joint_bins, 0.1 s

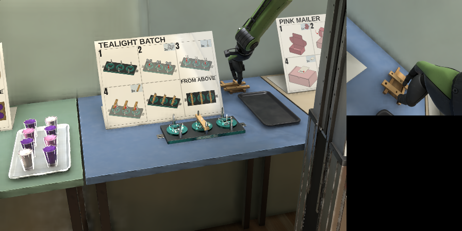R joints -46 51 69 -32 106, 70 -642 55, -14 -6 -99, 27 -96 2, 13, tips 15 27 124, 15 67 125, 6 44 74, -10 40 66. Torso joints 915. Base. Camera 276 898 648, 3 -90 -44, -100 -2 -3

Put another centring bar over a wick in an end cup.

132 125 124 130 124 36 128 128 128 128 128 128 128 128 128 128 128 128 128 128 128 128
